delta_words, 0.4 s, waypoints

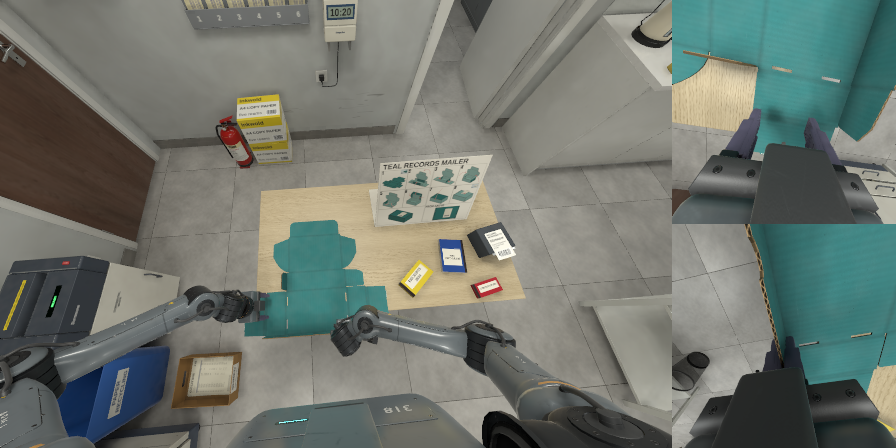R 29 907 -73, 0 100 1, -7 -1 100, 7. L -265 885 13, 21 98 2, 8 0 -100, 64. Base. Camera 1745, 0 93 36, 100 0 0

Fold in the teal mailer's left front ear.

R down 1 tipaway 0 close 7 L left 25 down 14 near 100 tipnear 1 tipleft 12 open 6 B500500500
